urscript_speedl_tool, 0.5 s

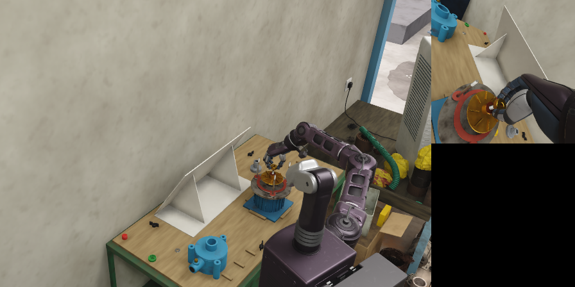R 268 1031 1446, 1 99 14, -99 -1 13, 19, tips 13 22 104, 18 53 105, 3 54 106, -11 48 102, -24 50 92. Base. Camera 1238, 2 54 84, 100 -5 0

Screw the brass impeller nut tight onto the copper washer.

speedl(in_tool([0.003, 0.001, 0.025, 0.00, 0.00, 0.00]), a=5)
rq_move(243)
set_thumb([0.000, 0.000, 0.000])
set_index([0.000, 0.000, 0.000])
set_middle([0.000, 0.000, 0.000])
set_ring([0.000, 0.000, 0.000])
set_little([0.000, 0.000, 0.000])
set_base([0.000, 0.000, 0.000])
